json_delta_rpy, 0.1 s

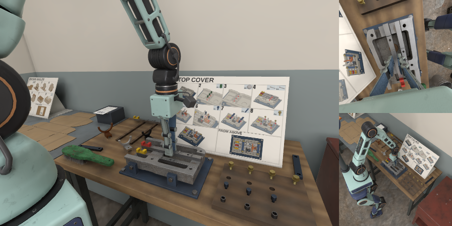R 401 22 65, -1 0 -100, -96 -26 1, 13. Base. Camera 53 -311 360, 68 64 -34, 67 -74 -6

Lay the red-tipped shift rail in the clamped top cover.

{"arm": {"position": {"x": 0.2, "y": 0.1, "z": -2.4}, "grip": 0.00}}
